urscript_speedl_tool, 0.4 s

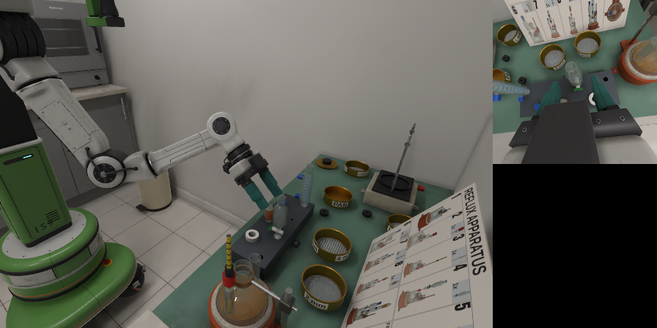R 70 391 550, 58 70 -41, -58 0 -82, 60. Base. Camera 553, 1 47 88, 100 -2 0

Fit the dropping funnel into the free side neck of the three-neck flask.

speedl(in_tool([-0.002, 0.001, 0.097, 0.00, -0.01, 0.00]), a=5)
rq_move(91)
set_base([0.000, 0.000, 0.000])
